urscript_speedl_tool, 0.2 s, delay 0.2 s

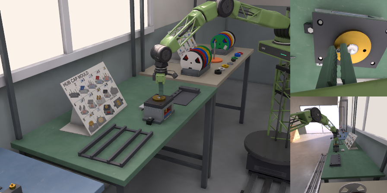R 78 673 1697, 0 100 0, -13 0 -99, 9. Base. Camera 788, -1 37 93, 100 2 0

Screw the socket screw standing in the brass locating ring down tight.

speedl(in_tool([0.000, 0.000, 0.000, 0.01, -0.01, 1.57]), a=5)
rq_move(255)
set_base([0.000, 0.000, 0.00])
